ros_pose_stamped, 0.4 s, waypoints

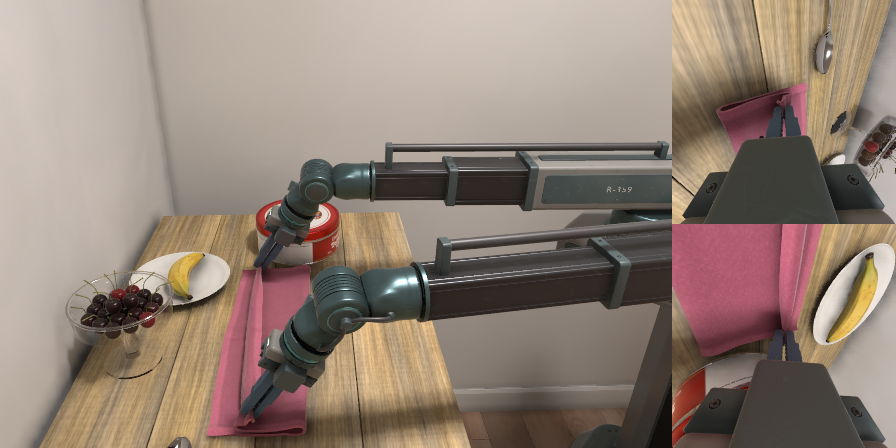R 534 -749 895, 20 -50 -84, 64 -59 50, 4. L 803 -452 894, 29 -45 -85, 61 -60 52, 4. Camera 1157 42 1499, -65 -61 -46, -68 73 0
right_pose: {position: {x: 0.5343, y: -0.7491, z: 0.8947}, orientation: {x: 0.891, y: 0.359, z: 0.001, w: 0.279}}
right_gripper: {position: 0.0039}
left_pose: {position: {x: 0.8030, y: -0.4523, z: 0.8943}, orientation: {x: 0.891, y: 0.359, z: 0.053, w: 0.272}}
left_gripper: {position: 0.0038}

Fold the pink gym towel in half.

right_pose: {position: {x: 0.5343, y: -0.7492, z: 0.8942}, orientation: {x: 0.891, y: 0.359, z: 0.001, w: 0.278}}
right_gripper: {position: 0.0309}
left_pose: {position: {x: 0.8029, y: -0.4522, z: 0.8939}, orientation: {x: 0.892, y: 0.359, z: 0.052, w: 0.271}}
left_gripper: {position: 0.0308}
